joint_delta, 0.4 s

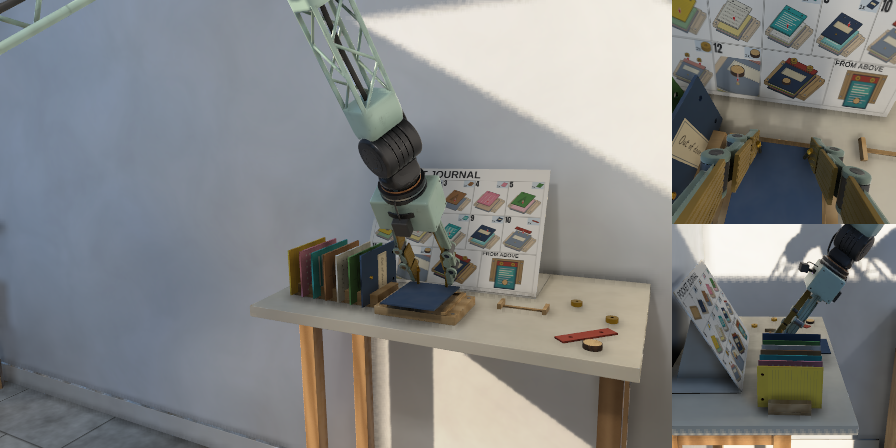R joints 21 54 96 -79 -12 61, 996 -300 76, 57 0 -82, 0 -100 1, 69. Torso joints 157. Base. Camera -139 -732 423, 85 50 -19, 50 -87 -4

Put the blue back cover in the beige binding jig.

R502503499505494493481 B500500500
